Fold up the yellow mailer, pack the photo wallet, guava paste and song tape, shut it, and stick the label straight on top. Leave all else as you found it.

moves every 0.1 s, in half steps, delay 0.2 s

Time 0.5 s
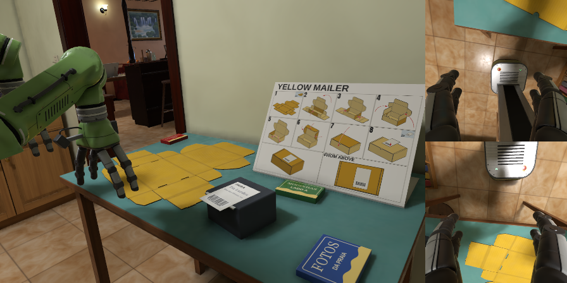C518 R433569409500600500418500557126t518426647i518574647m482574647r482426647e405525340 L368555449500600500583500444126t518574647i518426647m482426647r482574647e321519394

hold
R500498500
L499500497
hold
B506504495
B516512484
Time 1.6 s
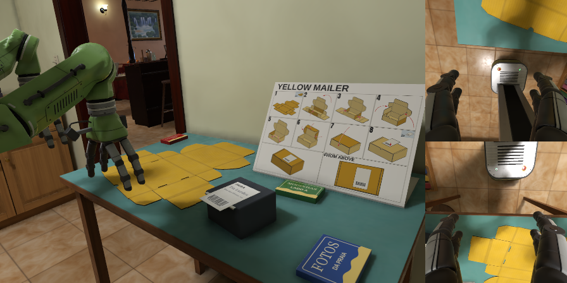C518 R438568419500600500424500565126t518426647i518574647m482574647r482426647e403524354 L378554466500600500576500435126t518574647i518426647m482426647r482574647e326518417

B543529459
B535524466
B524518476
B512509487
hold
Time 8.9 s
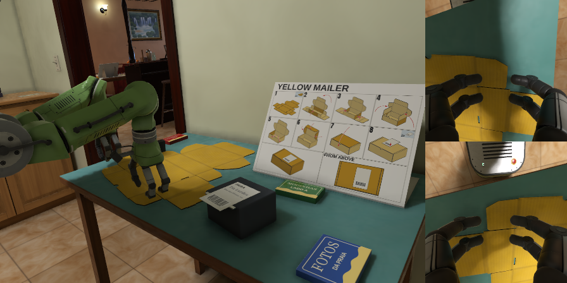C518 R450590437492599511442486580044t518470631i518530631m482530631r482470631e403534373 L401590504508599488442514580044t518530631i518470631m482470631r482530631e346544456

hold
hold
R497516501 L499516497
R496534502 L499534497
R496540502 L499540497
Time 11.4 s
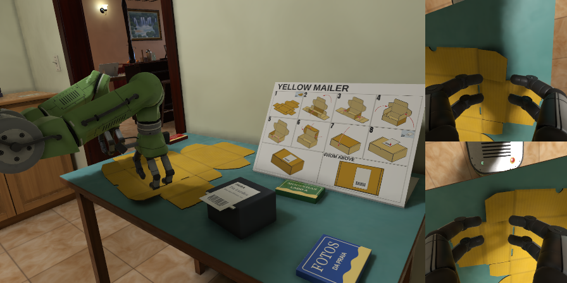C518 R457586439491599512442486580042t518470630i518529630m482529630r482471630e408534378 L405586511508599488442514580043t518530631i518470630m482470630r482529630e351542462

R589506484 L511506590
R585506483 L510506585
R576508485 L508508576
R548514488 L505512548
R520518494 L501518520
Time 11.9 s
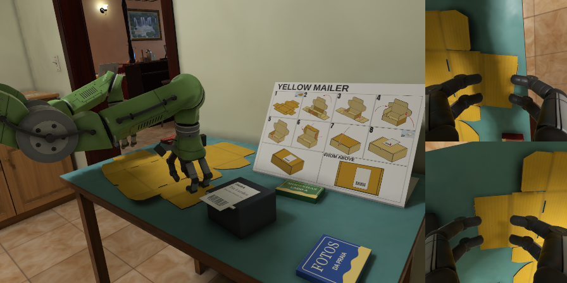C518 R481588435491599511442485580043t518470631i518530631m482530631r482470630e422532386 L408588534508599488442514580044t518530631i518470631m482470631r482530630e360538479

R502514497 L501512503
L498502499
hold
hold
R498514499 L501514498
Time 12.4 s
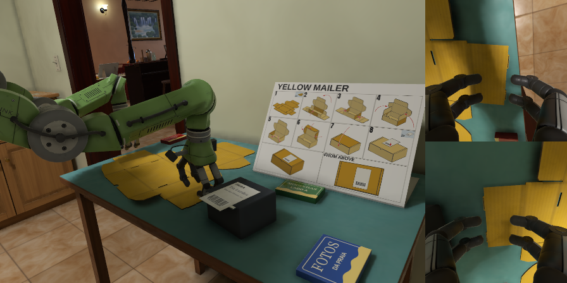C518 R483591435492599511442486580043t518470631i518530631m482530631r482470630e423533386 L409591537508599489442514580044t518530631i518470631m482470631r482530630e361538481

R497528501 L502528497
R497534501 L500534496
R494530501 L502530494
R490518508 L506518487
R489504514 L509504482
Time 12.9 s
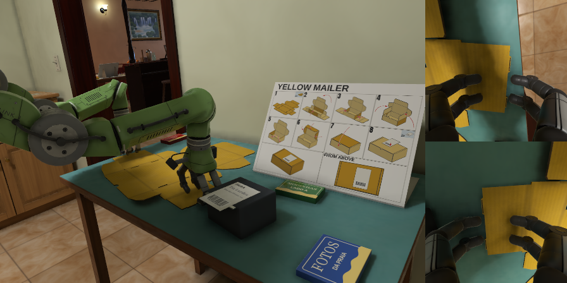C518 R483598435492599511442486580043t518470630i518530631m482530631r482470630e423535386 L410598537508599489442514580044t518530630i518470631m482470631r482530630e361540480

R488504511r500500501 L507502485
hold
R495500504 L502500494
R495496504t500504500r500503500 L502494494t500496500r500497500
R493484503r500504500 L503484492r500496500
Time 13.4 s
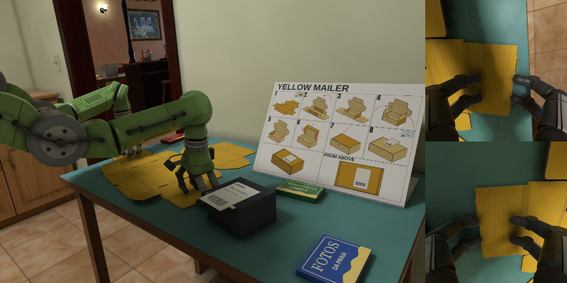C518 R482598437492599511442487580047t518467631i518530631m482530631r482467631e423536387 L411598535508599489442513580047t518533631i518470631m482470631r482533631e361540479

R492472505t500505499 L504472491t500495499
R490464508t500506499r500505499 L503464488t500493498r500494499
R486462510t500507498r500506499 L505460484
R487464513t500508498 L510464480t500492497r500493498
R486472515t500509497r500507498 L512474482t500492497
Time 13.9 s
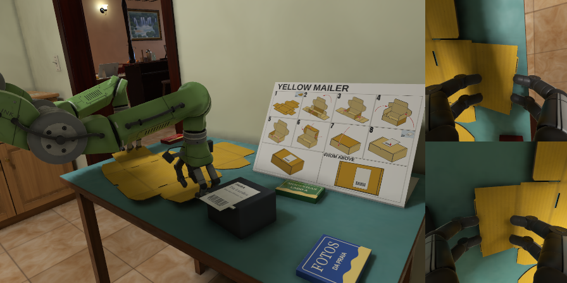C518 R481591438493599511442487580047t518466632i518530631m482530631r482467632e422534387 L411590534508599490442513580047t518533632i518470631m482470631r482532631e361539479

R493492507 L507494490r500493498
R499514497t500508498 L497516501t500492498
R504528491r500505499 L493528507r500495500
R505530489 L492532509
R507522485 L489522510t500494499
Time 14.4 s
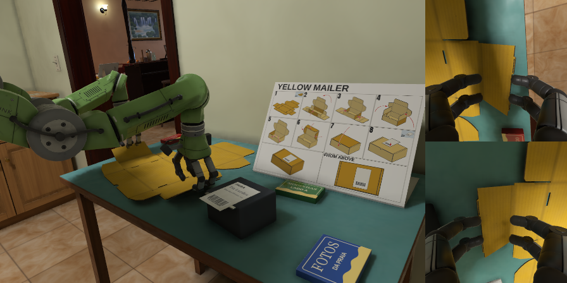C518 R481591437492599511442487580043t518470630i518530631m482530631r482471630e423533387 L411590535508599490442513580043t518529630i518470631m482470631r482529630e362539479

R510508485r500503500 L491508511t500495499
R514480500r500500501 L506480513r500500501
R519460522t500499500r500497501 L527460510t500502501r500503501
R520468554t500495501r500496501 L557468501t500505501r500504500
R519488577 L580488494t500505501r500503500
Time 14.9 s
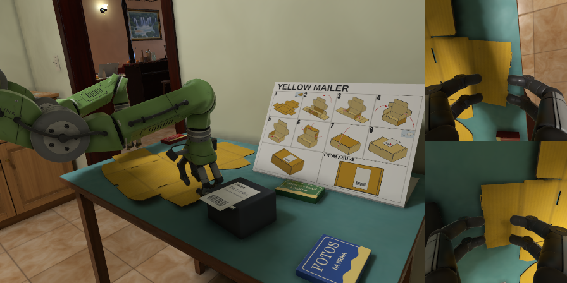C518 R486588439492599511442486580039t518474630i518530631m482530631r482472630e426533389 L414587538508599489442514580040t518526630i518470631m482470631r482527631e363537482

R519500588 L592498490
R518502590 L590502489
R514502585t500499500 L584504488
R512504574 L575504487
R506510547 L549510491
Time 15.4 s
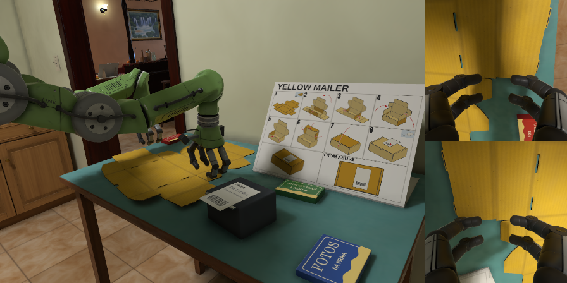C518 R491588463491599510442486580043t518470630i518530631m482530631r482470631e437528403 L438588535507599488442514580044t518530630i518470631m482470631r482529630e377530488

R501516520 L520516494
R498514503 L502512497
L498502499
L498498499
R498498499
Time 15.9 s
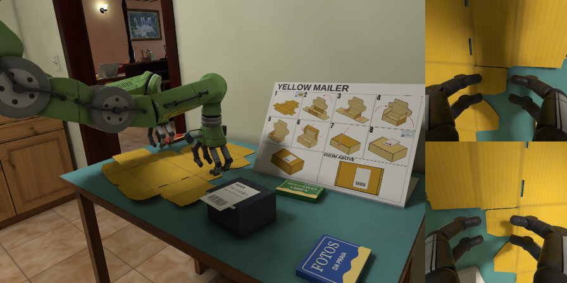C518 R491591468492599511442486580044t518470630i518530631m482530631r482470631e440527408 L443591535508599489442514580044t518530630i518470631m482470631r482529630e382528488

hold
hold
hold
L497498498
hold
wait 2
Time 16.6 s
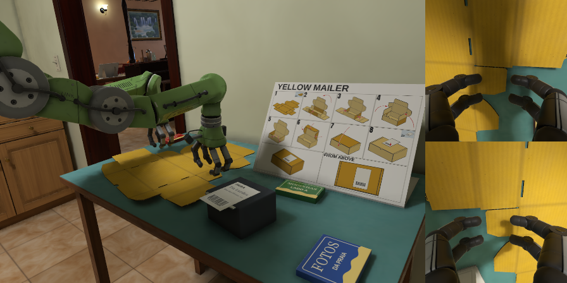C518 R491591468492599511442486580044t518470630i518530631m482530631r482470631e440527408 L443591535508599489442514580044t518530630i518470631m482470631r482529630e381529488

R499514502 L499512497
R498530503 L499528497
R498534503 L499534497
R498528503e504496505 L502528494
R492516509 L506516487
R487504513 L509504482501498498500
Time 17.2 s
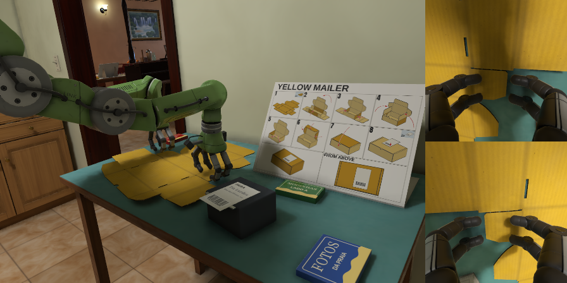C518 R491598469491599511442486580044t518470630i518530631m482530631r482470631e440528409 L443598534508599489442514580044t518530630i518470631m482470631r482529630e382529488

R487504508 L506500487
R490504505
R493502503t500503500 L502500494
R493496503t500504500r500503500 L500494493t500496500r500497500
R491486503t500505500r500504500 L501484491t500495500
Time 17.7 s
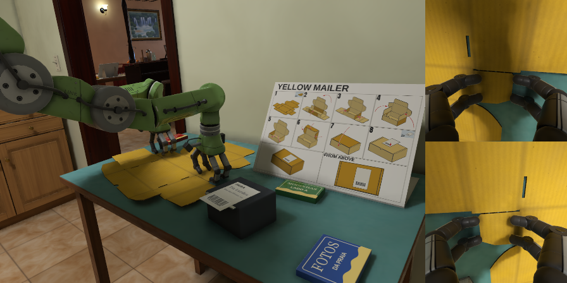C518 R490598470493599511442487580047t518467631i518530631m482530631r482467631e440527410 L445598533508599490441513580047t518533631i518470631m482470631r482532631e382529487

R491474503t500506500r500505500 L504474491t500494499r500496499
R491466506t500507499 L505466489t500493498r500495499
R488464511t500508498r500506499 L505464484
R485464516t500508498r500506498 L510464480t500492497r500494498
R484466518t500509497r500507498 L511468479t500491497
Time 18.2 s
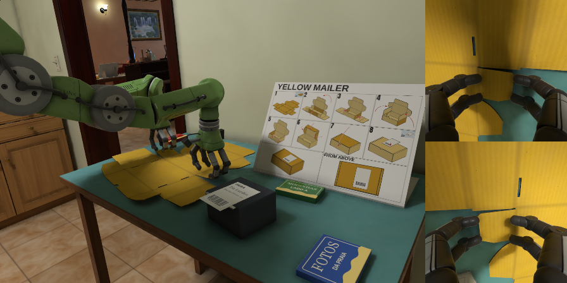C518 R490592471492599511442487580047t518466632i518530631m482530631r482467632e439526410 L445592532508599490441513580048t518534632i518470631m482470631r482532631e382529487

R491472506 L504474491r500494499
R500480493t500508498r500506499 L493482503
R505488489t500501500r500501500 L492488509t500499500r500500501
R502492494t500496501r500497500 Lt500504502r500503501
Rt500495501r500496501
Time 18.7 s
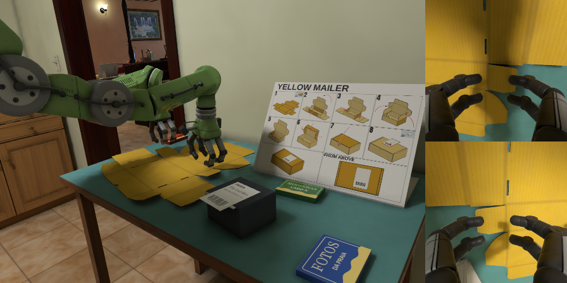C518 R489585472492599511442486580038t518475629i518530631m482530631r482474630e439524410 L446585531508599489441514580039t518525629i518470631m482470631r482526630e382528486

Lt500503501
Lt500502500
L498498499r500501500
R498498499
hold
hold
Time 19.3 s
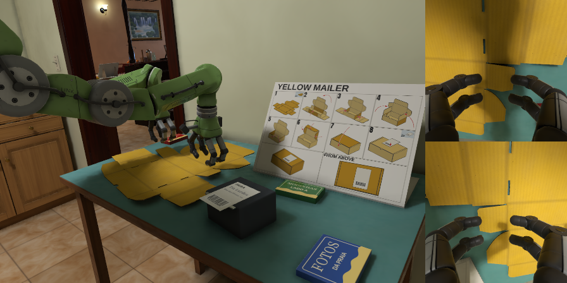C518 R489585472492599511442486580043t518470630i518530631m482530631r482470631e439524410 L446585531508599489441514580044t518530631i518470631m482470631r482530631e382528487

hold
R503506492 L495500485502500501500
R506516487 L490502467503500502500
R506522487 L483506441505500503500
R505524489 L480508420506500506500
R504532491 L477508407507502507500
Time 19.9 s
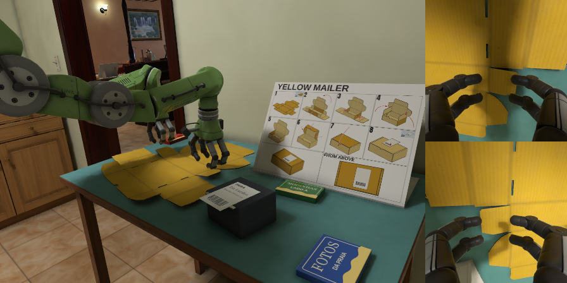C518 R490588470492599511442486580043t518470630i518530631m482530631r482470631e440525409 L443586522507599492441510580044t518530631i518470631m482470631r482530631e379532481

R502538494 L476510404509502508500
R496532502 L476518408507500507500
R491520511 L479528418506500506500
R484510518 L485542445504500505500
R480500523 L492552476
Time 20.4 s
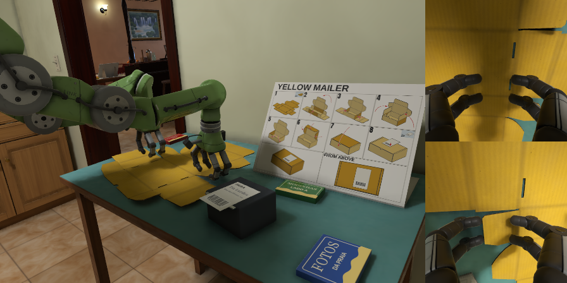C518 R490596470492599511442486580043t518470630i518530631m482530631r482470631e440527409 L438590500501600499441501581044t518530631i518470631m482470631r482530631e370540465

R482480524 L497544493
R483462520 L498530499
R481456521 L497514498
R475460527
R473470535
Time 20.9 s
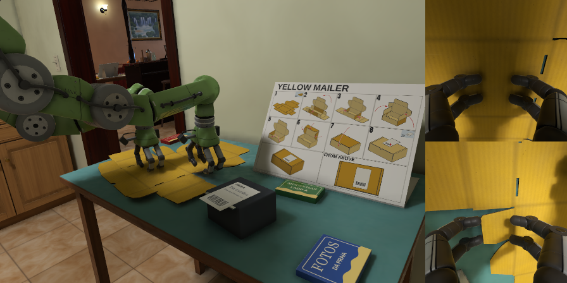C518 R485589477492599511442486580045t518469631i518530631m482530631r482469631e438526412 L437598497501600500441500581044t518530630i518470630m482470630r482530630e368543463

R467480540
R467490543 Lm500499501
R468498541
R469510540 Lt500500501i500499502r500501502
R471520538t500502500
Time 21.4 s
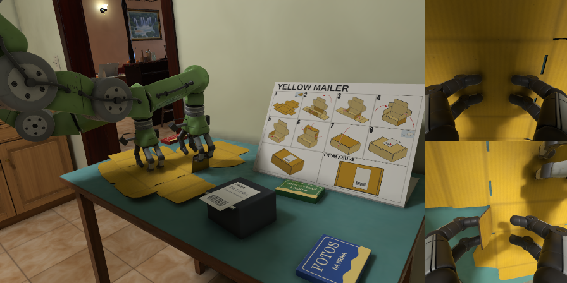C518 R477586488492599511442486580044t518469630i518530631m482530631r482469631e437523418 L437598497501600500441500581044t518530630i518470630m482470630r482530630e368543463

R474528533 Lm500499502
R477534528
R483536520
R490534512t500500501 Lt500500501
R495520504t500499500 Li500498502
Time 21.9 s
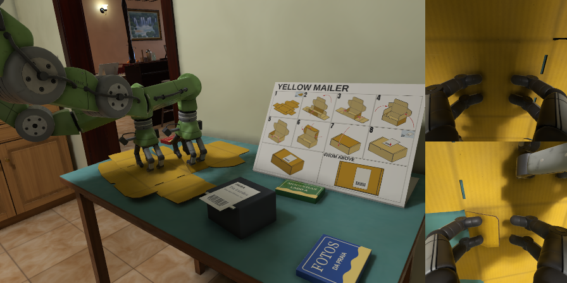C518 R471594495492599511442486580042t518471630i518530631m482530631r482470631e435523424 L437598497501600500441500581044t518530631i518471630m482470631r482529630e368543463

R500504500
R502486494t500499500 Lr500502502
R509470487 Lm500498501
R518458476
R524456466
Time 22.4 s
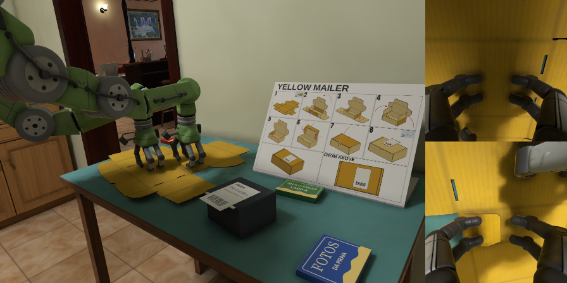C518 R472592494492599511442486580043t518470630i518530631m482530631r482470631e435523423 L437598497501600500441500581043t518530631i518470631m482470631r482529631e368543463

R528462461
R529468459
R528458461 Lr500503501
R523448460
R510462444 Li500497501
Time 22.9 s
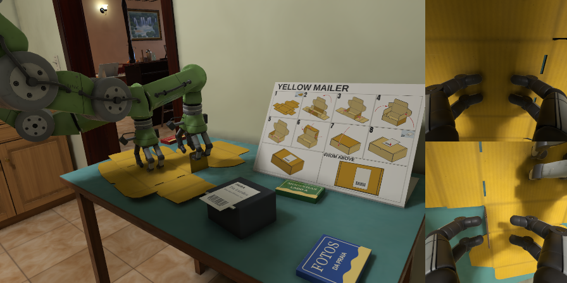C518 R479582485492599512442486580043t518470630i518530631m482530631r482470631e437523416 L437598497501600500441500581043t518530631i518470631m482470631r482529631e368543463

R496484426e479508448 Le500504500
R480502409
R466510402 Li500497502
R455516400 Lm500498501r500504502
R449520405
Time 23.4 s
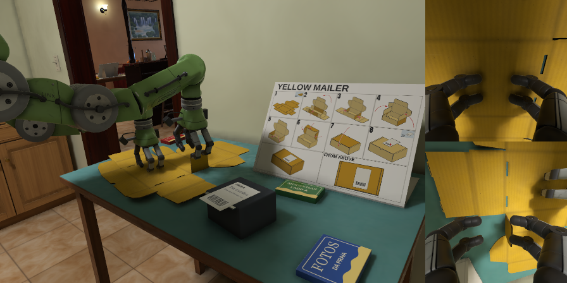C518 R476578464492599512442486580043t518470630i518530631m482530631r482470631e429527401 L437598497501600500441500581044t518530631i518470630m482470631r482529630e368543463

R436528418 Lt500501500
R423534431
R415538440 Lm500497501
R415544447
R437554464
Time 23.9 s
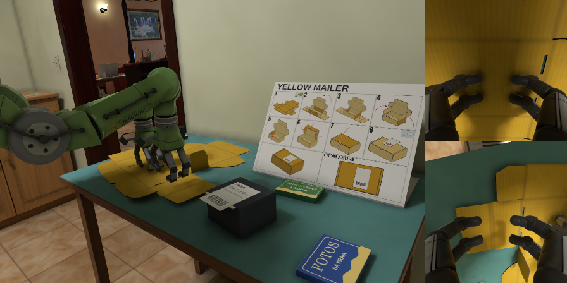C518 R458586443492599512442486580043t518470630i518530631m482530631r482470631e410534380 L437598497501600500441500581044t518530631i518470630m482470631r482530630e368543463

R461560482
R471540512 Li500496502
R469512533
R474484533
R480462523 Lt500500501m500498501
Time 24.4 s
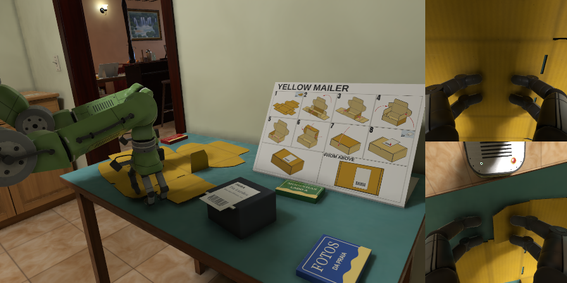C518 R445596443492599511442486580043t518470630i518530631m482530631r482470631e404538374 L437598497501600500441500581044t518530631i518470630m482470631r482530630e368543463

R482456524
R477462528 Lr500504502
R473470535
R472478539e510490518 Lt500499500
R470488543e510494521 Li500495502m500499501
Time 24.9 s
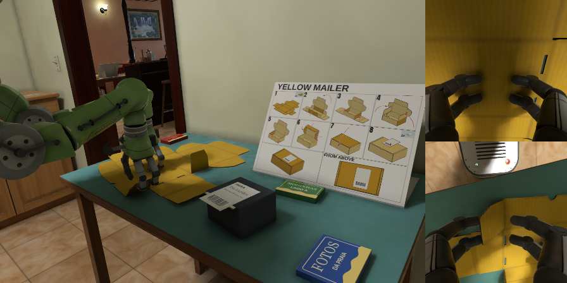C518 R441587449492599511442486580044t518469631i518530631m482530631r482469631e406536377 L437598497501600500441500581044t518530631i518470630m482470631r482530630e368543463

R468500541t500502500e508500522
R468512539e506506520
R471518538e504506519
R476528534 Le498498499
R479534529
